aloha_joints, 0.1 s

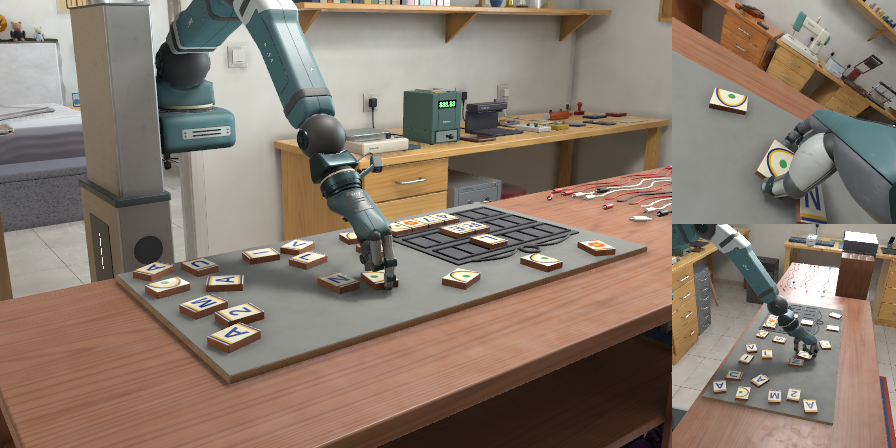R joints 91 58 83 1 16, 71 -683 28, 16 -4 -99, -23 -97 0, 33, tips 15 13 124, 15 78 125, 6 44 67. Torso joints 690. Base. Camera -551 -1449 384, 56 79 -27, 82 -58 -1
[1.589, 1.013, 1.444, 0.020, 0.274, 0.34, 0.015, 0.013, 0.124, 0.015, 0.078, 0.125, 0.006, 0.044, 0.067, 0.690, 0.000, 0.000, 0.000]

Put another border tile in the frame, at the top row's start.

[1.590, 0.996, 1.451, 0.029, 0.273, 0.19, 0.016, 0.034, 0.121, 0.017, 0.058, 0.121, 0.006, 0.044, 0.065, 0.690, 0.000, 0.000, 0.000]
